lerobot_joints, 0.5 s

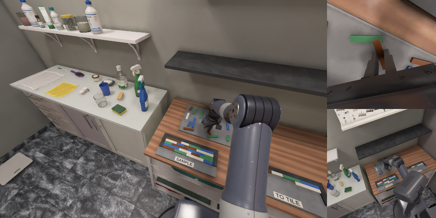R joints -12 54 68 0 58 -31, 597 116 868, 0 0 -100, -69 73 0, 15. Torso joints 504. Base. Camera 18 187 1535, 67 29 -69, 40 -92 0
{"j1.pos": -12.1, "j2.pos": 54.3, "j3.pos": 67.9, "j4.pos": 0.2, "j5.pos": 57.5, "j6.pos": -31.4, "grip.pos": 13, "t1.pos": 504.5, "forward.pos": 0.0, "left.pos": 0.0, "turn_left.pos": 0.0}

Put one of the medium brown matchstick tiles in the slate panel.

{"j1.pos": -0.3, "j2.pos": 46.7, "j3.pos": 80.4, "j4.pos": -0.2, "j5.pos": 53.0, "j6.pos": -55.9, "grip.pos": 0, "t1.pos": 504.5, "forward.pos": 0.0, "left.pos": -0.1, "turn_left.pos": 0.0}
